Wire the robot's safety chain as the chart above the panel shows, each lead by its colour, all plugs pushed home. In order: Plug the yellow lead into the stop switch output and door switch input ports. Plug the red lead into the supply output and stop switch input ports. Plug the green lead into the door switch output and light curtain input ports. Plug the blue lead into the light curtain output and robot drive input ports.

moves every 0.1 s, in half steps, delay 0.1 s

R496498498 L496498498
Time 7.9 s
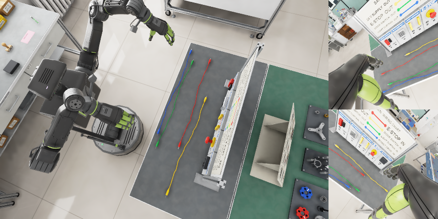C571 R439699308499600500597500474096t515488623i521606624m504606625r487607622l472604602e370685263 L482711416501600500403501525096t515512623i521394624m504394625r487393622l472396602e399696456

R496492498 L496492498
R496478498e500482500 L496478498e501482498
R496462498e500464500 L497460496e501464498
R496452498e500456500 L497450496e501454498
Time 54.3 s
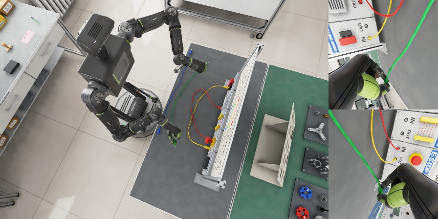C571 R501799298509554417597515520001t512534625i517556627m507544563r490541557l478541552e412799309 L554797425565556552444489582001t514465623i516441624m507455563r490457556l478458551e494747492

R581484540493446521500r500501499 L530480435517552510500i501509497m500500499
R578488550493446521500r500502499 L523486431516552508500t500491498e519472474
R578494556494444522500 L519492427516554508500
R576498560494444522500 L516496428516554508500i502509497
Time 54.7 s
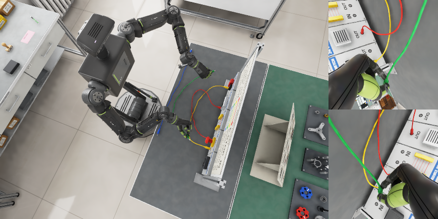C571 R521796308533553422577532554001t511534625i517556627m507545563r490543556l478541551e425790306 L561794409577555531482473595001t514464623i516442624m507455562r490457556l478458550e498741486

R573502565493446521500 L512500426515552509500i502510497
R571506566493446521500 L511504428517552510500
R567508564494446522500 L512506431518554508500
R564510556495450520500 L515508434515548507500t501490497i501510497
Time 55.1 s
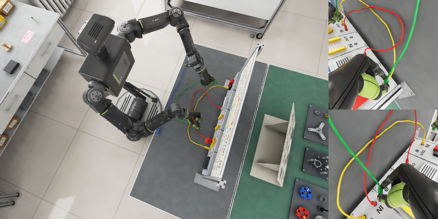C571 R538798323553556436543547577001t511534625i517556627m507545563r490543556l478541551e438781309 L565796392581559507522460589001t513464623i517442624m507455562r490457556l478458550e503735475

R560512546498460514500 L517510440511538505500
R556514535498474510500 L520512448509526504500
R552514522498486504500 L525512456504514502500
R544512510 L526512468t501493498i501507498
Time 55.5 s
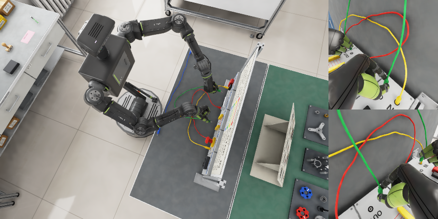C571 R551801331561559447522552583001t511534625i517556627m507545563r490543556l478541551e449773317 L570799380579561494540456580001t513464623i516442625m507455562r490457556l478458550e506736462

R529508500t506517494i502485494 L522508481t501494498i501506498
R516504499 L513504491t500496499i500504499m500500502r500500501l500500501
Rt505515495i501486495 L504500495r500501502l500501502
R498498499t504510498i499489497 Lt500496499m500500503
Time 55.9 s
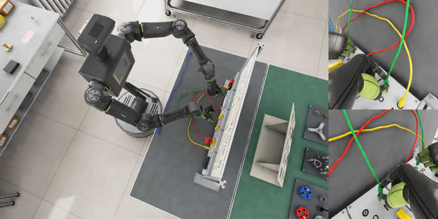C571 R556803331561559447522551583001t512535624i518557627m507545563r490543556l478541551e452770320 L574801377579561494541456580001t513465624i516441625m507455563r490457557l478459551e506739457

Rt504508498i499490497m500500501r500500501l500500501 Li501505499
Rt504509498m500499502r500499502
Ri501491497l501499502
R496498498i501493498m500499502
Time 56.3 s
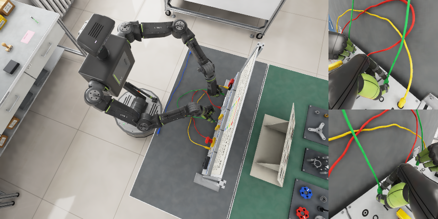C571 R556803331561559447522551583002t514532625i516554626m507544565r490542558l478541552e452770320 L574801377579561494541456580001t513465624i516441625m507455565r490458558l478459552e506739457

hold
R496496498
Rt501513496r500500501
hold
hold
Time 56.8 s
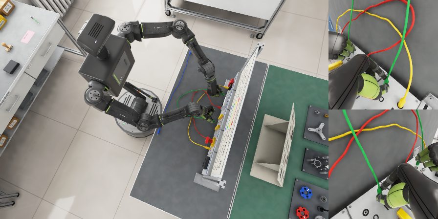C571 R556803331561559447522551583002t513532625i516554626m507544566r490542559l479540553e452770320 L574801377579561494541456580001t513465624i516441625m507455565r490458558l478459552e506739457

hold
hold
R504498502499504497500t501514497i501493498 L496496498499496497500t501494499i501506498r500500501l501500501
R509498504499506493500t501514496r500500499 L498498499499492497500i501507498e503492488
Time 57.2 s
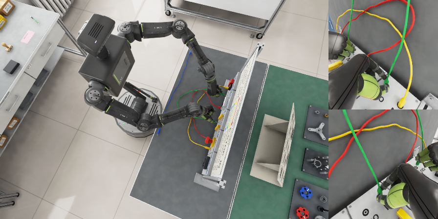C571 R556803331561559447523551583002t513532625i516554626m507544566r490542559l479540553e453770321 L574801377579561494540456580001t513465624i516441625m507455565r490458558l478459552e506739457

R508500506497506492500t502515496m500501499e504502511 L501498498500490496500
R505500503497506492500i501492498l500501499 L499498497498490495500m500500499r500500499l500500499
R504498500498504495500 L500496496498492495500
R503506499 L500506496499492497500
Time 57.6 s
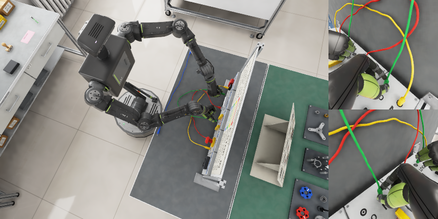C571 R559803331561554443529551581002t512533625i516555627m507545565r490542558l479541553e453771322 L575800377581558499533456584001t513465624i516442625m507455565r490458558l479459553e507736455

R503498499 L503500495499494497500
R504496497 L502498496
L502498496
L504498495
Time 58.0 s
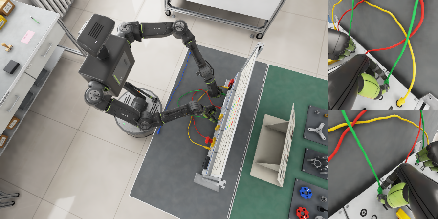C571 R560804331561554443529552580002t513533625i516556627m507545565r490542558l479541552e454770323 L576801376582557501529456585001t513465624i516442625m507455564r490458558l478459552e507736454

Rt501513496r499501499 Lt500492498i501507498l500499500
Lt500491497i501509497m500500499r499499499l500499499
Lt500489496i501510496
Rt501514495i502489496m500500499 Lt500488496i502512496m500500499r500499499
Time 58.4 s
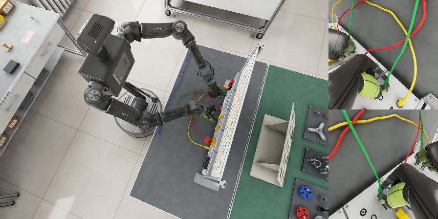C571 R560804331561554443529552580002t512534625i516556627m507545565r490543557l479541552e454770323 L576801375582558501530456585001t513464624i516442625m507455564r490457557l478459552e507737453

Rt502518494i503485495 Lt501484494i503515494
R502498496t502524491i504477491 L503496499t502476490i504523490
R503496495t502518494i503482493m500500499r500500499l500500499 L504496500t503475489i504524488
R504496495t502519493i502479492 L505496498i504525488
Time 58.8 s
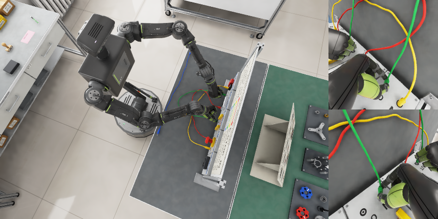C571 R560804331561554443529552580000t512536624i517557627m507545564r490543557l478541552e454770323 L577801375582558501530456585000t513463623i517443625m507455563r490457556l478458551e507737453

R506498496t504522492i502477490 L505496498500498500500
R507498494t505524491i503475489 L506496496m500500499
R498500499t506527489i505472487 L498498499
Rt506528488i504471487r500501499
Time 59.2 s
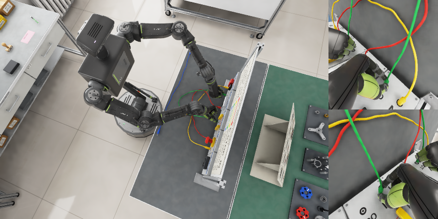C571 R561803330561554443530552580000t511536624i518556627m507545563r490543556l478541551e454769323 L577801375582558502529456585000t511463623i516443625m507455563r490457556l478458551e507737452

hold
hold
hold
hold
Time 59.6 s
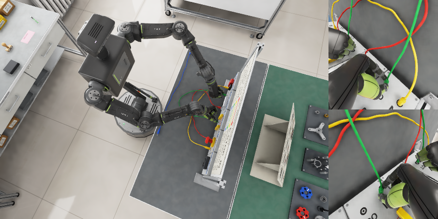C571 R561804330561554442530552580000t510536624i516556627m507545563r490543556l478541551e454770323 L577801375582558502529456585000t511463623i516443625m507455562r490457556l478458551e507737452

R492498503
R487498505t507525490i505474488m500500499 L499498502
R488498508t508523492i504476490
Rt508522492i504478491
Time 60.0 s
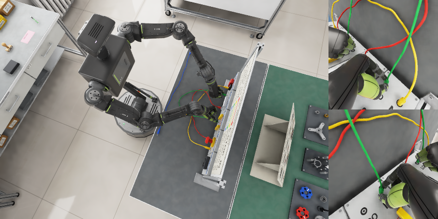C571 R560804331561554443530552580000t509536624i516556627m507545563r490543556l478541551e453771322 L577801375582558502529456585000t511463623i516443625m507455562r490457556l478458551e507737453

Rt507521493i503479492
Rt507515496i501485495 L498498499t505483494i503518493r500500499
Rt507511498i501490497 Lt505486495i503515494
Rm500500501 Lt505482494i504518493
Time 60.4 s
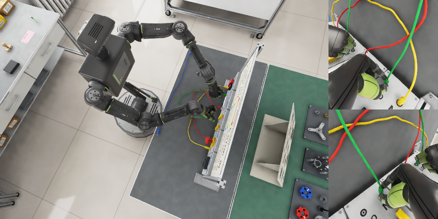C571 R559804332561554443529552580000t510535624i516557627m507545562r490543556l478541551e453771322 L577801375582558502529456585000t512463623i516443625m507455562r490457556l478458551e507737453

R497498496499502497500t506512497r500500501 Lt505480492i504521491
R496496494499504493500t504512496 Lt503484494i501517493
R497496492497504492500 Lt502490497i499512495
R497496492497504492500 Lt504487496i502515494
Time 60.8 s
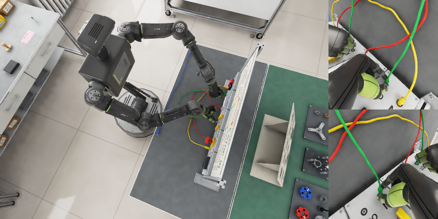C571 R559803331562552441532551580001t513535625i516557627m507545563r490543557l478541551e452772322 L577801375582558502529456585000t512462623i517442625m507455562r490457556l478458551e507737453

R499498493498506490500t502511496i501488496m500500501r500499500l501500501 Lt504490497i501512496
R503500495498506490500t502512497
R506500496496504494500t502512496i502487496
R507500494t502514496i503486496m500500499r500500499l500500499
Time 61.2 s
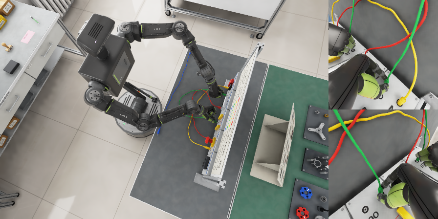C571 R559804330563547438538550577001t513535625i516557627m507545564r490542557l479541552e451774322 L577801375582558502529456585000t512463623i516442625m507455562r490457556l478458551e507737452

R510498493t501516495i503485495r500501499
R511496492t499517494i502482493
Rt499518494i502480493
R507494494t498518493i503479492
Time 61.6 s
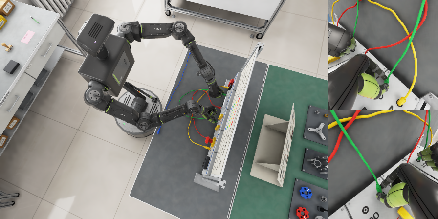C571 R560804330562547437539551577000t516536624i516558627m507545563r490543556l478541551e451774322 L577801375582558502529456585000t512463624i516442625m507455562r490457556l478458551e507737452

hold
Rt497517494
Rt497518494
hold
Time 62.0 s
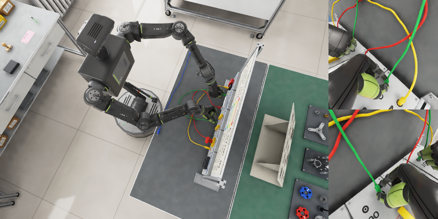C571 R560804330562547437539551577000t516536624i523557627m507545563r490543556l478541551e452773323 L577801375582558502529456585000t512463624i516442625m507455562r490457556l478458551e507737452

hold
R495498502
R484498506
R487502505t504518494
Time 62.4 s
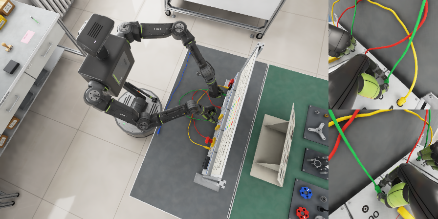C571 R560804330563546437539551577000t508538624i523555627m507545563r490543556l478541551e451775322 L577801375582558502529456585000t512463624i516442625m507455562r490457556l478458551e507737452

R492498503t511511497i496488495 Lt503487495i502514494
Rt510504500i495492497 Lt503484494i503517493
Lt504481493i504519492
Rm500500501l500500501 Lt503488496i502511496
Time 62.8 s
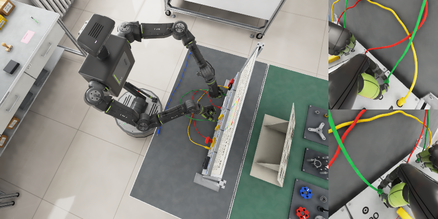C571 R559804331563546437539551577000t508536624i517556627m507545563r490543556l478541551e450775321 L577801375582558502529456585000t513463623i516443625m507455562r490457556l478458551e507737453

Rt504510497r500499501 Lt503489497
Lt503489496i499513495
Li501513495
Lt503489497i501512496
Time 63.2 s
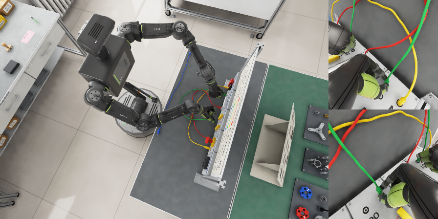C571 R559804331563546437539551577001t510535625i516556627m507545564r490542557l478541552e450775321 L577801375582558502529456585000t513463624i517442625m507455562r490457556l478458551e507737453

hold
Lt503488496
R498498499502502501500 Lt504484494i503517493
R499496497504504506500 Lt504481493i503519492
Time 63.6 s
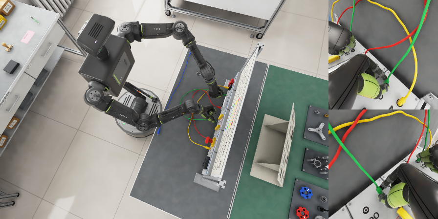C571 R559804330563546437539551577001t510535625i516556627m507545564r490542557l478541552e450775322 L577801375582558502529456585000t513463624i516442625m507455562r490457556l478458551e507737453

R501494498505506509500 Lt504483493i503518492
R502492501507506510500 Lt503487496i502514495
R502494501507508510500 Lt504484494i503516493
R504494500505508509500 Lt503487496i502514495
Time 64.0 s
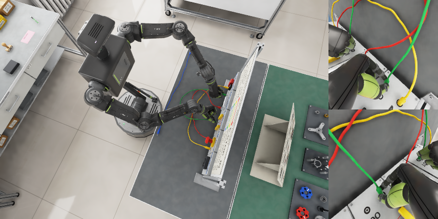C571 R559804330556553437539551577001t510535625i516556627m507545564r490542557l478541552e454771324 L577801375582558502529456585000t513463624i516443625m507455562r490457556l478458551e507737453

R504496500505506509500 Lt504484494i503516493
R503496499 Lt503486495i502514495
R504496497t501511497i502488496 Lt504484494i503516493
R506498496t501513496i503486495 Lt503489496i502511496
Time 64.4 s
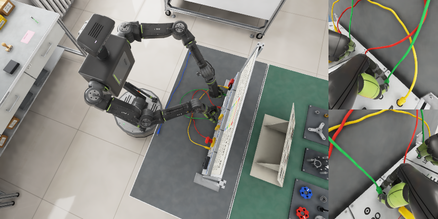C571 R560804330551557436539551577001t511534625i516556627m507545564r490542557l478541552e456768326 L577801375582558502529456585000t513463624i516443625m507455562r490457556l478458551e507737453

R507496494t500515495i502485494m500500499r500501499 Lt503489497
Rt499516495i502484494l500500499
Rt499518494i502483494
R505498494t499520493i503482493
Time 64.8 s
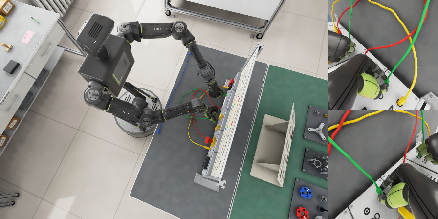C571 R560804330551558436539551577001t510534625i516554626m507545563r490543556l478541551e456768327 L577801375582558502529456585000t512464624i516443625m507455562r490457556l478458551e507737452

hold
hold
R492500498
R480502504
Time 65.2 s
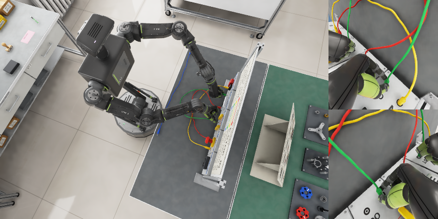C571 R560803330551557436540550577000t507534624i516553626m507545563r490543556l478541551e456768326 L577801375582558502529456585000t513464624i516443625m507455562r490457556l478458551e507737452

R482502505
Rt514512498i502489496 Lt503486495i502514495
R496496500t516507500i501494498 Lt503483494i503516494
Rt515507500 Lt503481492i503519492
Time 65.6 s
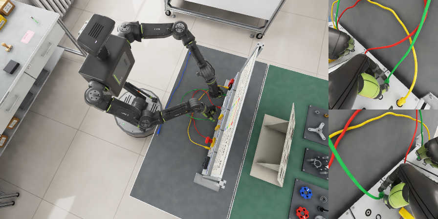C571 R558804331551557436539550577000t501537622i518551625m507545563r490543556l478541551e454770325 L577801375582558502529456585000t513463624i516443625m507455562r490457556l478458551e507737453

Rm500500501l501500501 Lt502489496i501512496
Rt507510498r500500501
Rt504510498 Lt503487496i502514495
Lt504484494i503517493
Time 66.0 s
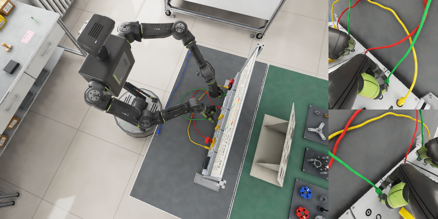C571 R558804331551557436539550577001t509534625i517554626m507545564r490543557l478541552e454770325 L577801375582558502529456585000t513463624i516443625m507455562r490457556l478458551e507737453

Lt504480492i504520491
R496498498497498496500 Lt504478491i504522490
R496500500495494491500
R494500499494492489500 Lt503487495i499514494
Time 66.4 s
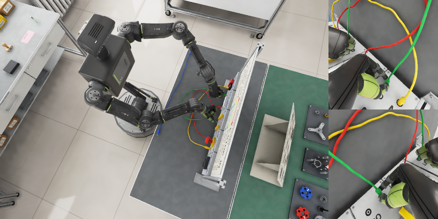C571 R558804331553555436539551577001t509534625i517554626m507545564r490543557l478541552e453772324 L577801375582558502529456585000t513462623i519443625m507455562r490457556l478458551e507737453

R494500499494492489500 Lt503490497i499511496
R495500497494494489500 Lt504490497
R494500499494494489500 Li502511496
R496496500494492489500
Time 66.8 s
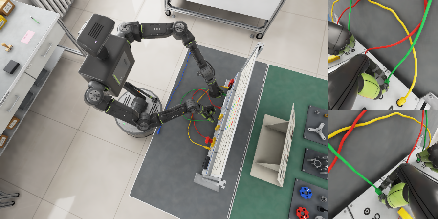C571 R558804331561548437540550577001t509534625i517554626m507545564r490543557l478541552e449776321 L577801375582558502529456585000t513464624i516443625m507455562r490457556l478458551e507737453

R496494500493492490500
R497496501493492490500
R499500497494492489500
R502502496497496492500
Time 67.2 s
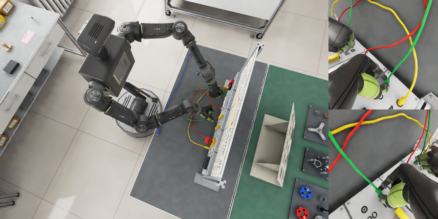C571 R558804331569540439539551577001t509534625i517554626m507545564r490543557l478541552e446779319 L577801375582558502529456585000t513464624i516443625m507455562r490457556l478458551e507737453

R504502497
R505498498
R505496498
hold
